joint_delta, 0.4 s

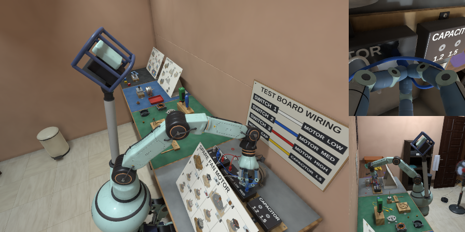R joints 13 33 68 -29 76 111, 517 -248 89, -21 -47 -86, -36 -78 52, 1, tips 0 -7 144, 8 3 145, -8 3 145. Torso joints 157. Base. Camera 101 -639 899, 18 78 -59, 95 -29 -9

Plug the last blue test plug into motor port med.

R500500499500500500522t500489502i509507502m491508502
